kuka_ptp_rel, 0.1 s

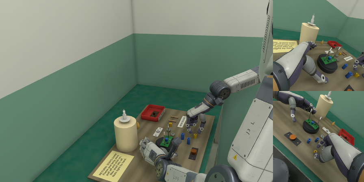R joints -16 39 -30 112 17 -38 29, 346 -170 45, -5 20 -98, 96 27 0, 10, tips 16 29 123, 16 65 124, 6 43 73, -10 40 65, -21 39 59. L joints 16 27 -62 72 2 17 87, 456 -2 49, -1 -87 -50, -97 13 -20, 96, tips 15 24 116, 21 -118 116, 5 -119 118, -12 -119 114, -28 -115 94. Torso joints 868. Base. Camera 181 748 696, 40 -81 -43, -91 -42 -6

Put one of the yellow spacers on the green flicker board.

R: GRIP(2.4)
R: SET_thumb({thumb_x 0.4, thumb_y 4.1, thumb_z -0.4})
R: SET_index({index_x 0.3, index_y -3.8, index_z -0.3})
R: SET_middle({middle_x 0.0, middle_y -0.1, middle_z -2.5})
R: SET_ring({ring_x 0.0, ring_y 0.0, ring_z -2.2})
R: SET_little({little_x 1.1, little_y 0.0, little_z -2.3})
